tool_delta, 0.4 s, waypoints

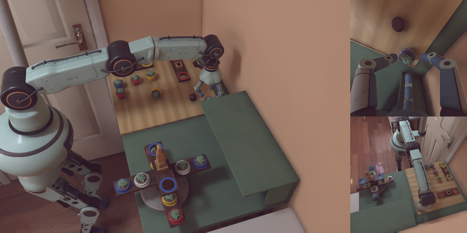R 112 1044 1021, 0 100 1, 97 0 24, 56, tips 0 -35 146, 31 18 146, -32 18 146. Base. Camera 1130, -3 76 65, 100 4 0

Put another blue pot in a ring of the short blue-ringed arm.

R495498532500500500491t500503500i495497500m505497500
